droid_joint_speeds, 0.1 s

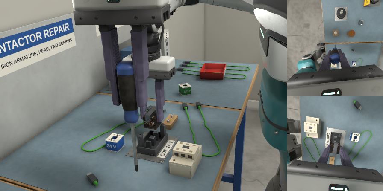R joints 103 10 -101 93 -78 81 1, 418 16 94, 0 0 -100, 99 -17 0, 37. L joints 143 62 -114 108 -60 105 132, 368 318 287, 1 0 -100, 100 -5 1, 29. Torso joints 387. Base. Camera 218 734 478, 27 -88 -40, -96 -26 -7

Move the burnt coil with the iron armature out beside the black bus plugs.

[0.04, 0.80, -0.06, 0.58, -0.09, 0.02, -0.21, 0.79, 0.00, 0.02, 0.00, 0.01, -0.01, 0.00, -0.01, 1.00, 0.000, 0.000, 0.000, 0.00]
